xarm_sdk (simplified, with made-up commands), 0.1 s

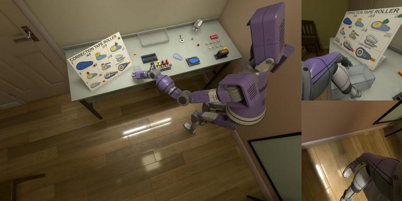R 76 -242 410, 48 19 -86, -87 -1 -49, 96, tips 15 -12 123, 21 106 124, 4 106 125, -13 107 122. L 695 396 850, 55 -28 -79, -46 -89 0, 76, tips 15 -1 124, 21 -92 126, 4 -93 126, -13 -93 121. Base. Camera 142 814 1917, 25 -28 -93, -66 -75 5
right.set_servo_cartesian([76.2, -242.0, 410.1, -150.1, 9.4, -84.2])
right.set_gripper_position(850)
right.move_thumb(15.1, -12.1, 123.1)
right.move_index(21.1, 105.7, 124.2)
right.move_middle(4.0, 106.3, 125.3)
right.move_ring(-12.5, 106.7, 121.6)
left.set_servo_cartesian([695.3, 395.5, 850.4, -179.8, -37.7, -27.3])
left.set_gripper_position(673)
left.move_thumb(14.7, -1.5, 124.4)
left.move_index(21.1, -92.3, 125.8)
left.move_middle(4.1, -92.6, 125.6)
left.move_ring(-12.7, -93.2, 121.5)
base.move(0.0, 0.0, 0.0)

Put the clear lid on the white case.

right.set_servo_cartesian([76.4, -242.1, 409.9, -150.1, 9.4, -84.2])
right.move_thumb(14.9, -12.0, 123.1)
right.move_middle(3.9, 106.3, 125.3)
right.move_ring(-12.6, 106.7, 121.6)
left.set_servo_cartesian([696.3, 395.7, 850.4, -179.7, -37.7, -27.3])
left.set_gripper_position(605)
left.move_thumb(14.7, -6.5, 124.4)
left.move_index(21.1, -89.3, 125.8)
left.move_middle(4.1, -87.7, 125.6)
left.move_ring(-12.7, -88.2, 121.5)
base.move(0.0, 0.1, 0.0)
